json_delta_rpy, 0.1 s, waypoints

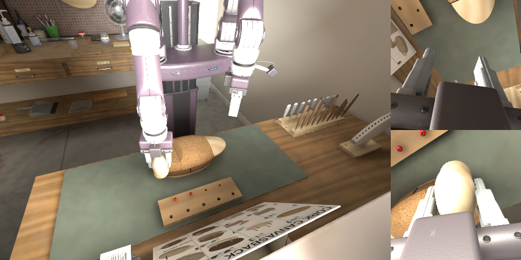R 471 -279 156, 0 0 -100, -33 -94 0, 51. L 453 -3 310, 0 1 -100, -80 60 0, 59. Base. Camera 869 -335 644, -69 32 -65, 39 92 4

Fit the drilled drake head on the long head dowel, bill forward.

{"right": {"position": {"x": -7.7, "y": 7.6, "z": 10.1}, "rotation": {"roll": 0.1, "pitch": -0.1, "yaw": 17.8}, "grip": 0.44}, "left": {"position": {"x": -0.1, "y": -0.4, "z": 0.2}, "rotation": {"roll": 0.0, "pitch": 0.4, "yaw": 0.4}}, "base": {"forward": 0.4, "left": 0.2, "turn_left": 0.0}}
